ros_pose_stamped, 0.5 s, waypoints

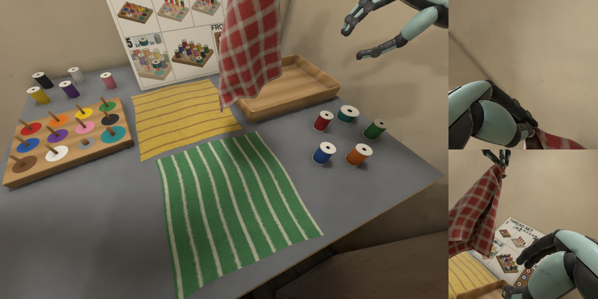R 616 -222 196, 9 66 -75, 60 56 57, 33, tips 13 20 104, 18 63 105, 3 69 105. L 597 -31 362, 57 -51 -64, -48 42 -77, 0, tips 11 -35 104, 18 -40 105, 3 -38 105. Base. Head 0 28. Camera 303 -1 316, 60 0 -80, 0 -100 0
right_pose: {position: {x: 0.6156, y: -0.2221, z: 0.1959}, orientation: {x: -0.310, y: -0.881, z: -0.350, w: 0.070}}
right_gripper: {position: 0.0335}
right_thumb: {thumb_x: 0.0134, thumb_y: 0.0198, thumb_z: 0.1036}
right_index: {index_x: 0.0176, index_y: 0.0632, index_z: 0.1050}
right_middle: {middle_x: 0.0034, middle_y: 0.0686, middle_z: 0.1046}
left_pose: {position: {x: 0.5966, y: -0.0307, z: 0.3616}, orientation: {x: -0.372, y: 0.826, z: -0.388, w: 0.173}}
left_gripper: {position: 0.0000}
left_thumb: {thumb_x: 0.0115, thumb_y: -0.0355, thumb_z: 0.1038}
left_index: {index_x: 0.0178, index_y: -0.0398, index_z: 0.1045}
left_middle: {middle_x: 0.0031, middle_y: -0.0381, middle_z: 0.1049}
base: {forward: 0.0000, left: 0.0000, turn_left: 0.000}
head: {pan: 0.000, tilt: 0.489}

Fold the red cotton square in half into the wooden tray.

right_pose: {position: {x: 0.6233, y: -0.2005, z: 0.1986}, orientation: {x: -0.396, y: -0.824, z: -0.376, w: 0.153}}
right_gripper: {position: 0.0482}
right_thumb: {thumb_x: 0.0131, thumb_y: 0.0091, thumb_z: 0.1040}
right_index: {index_x: 0.0176, index_y: 0.0698, index_z: 0.1053}
right_middle: {middle_x: 0.0034, middle_y: 0.0698, middle_z: 0.1051}
left_pose: {position: {x: 0.6200, y: -0.0304, z: 0.3613}, orientation: {x: -0.371, y: 0.825, z: -0.388, w: 0.174}}
left_thumb: {thumb_x: 0.0187, thumb_y: -0.0708, thumb_z: 0.0812}
left_index: {index_x: 0.0148, index_y: -0.0163, index_z: 0.0897}
left_middle: {middle_x: 0.0053, middle_y: -0.0266, middle_z: 0.0965}
base: {forward: 0.0001, left: 0.0000, turn_left: 0.000}
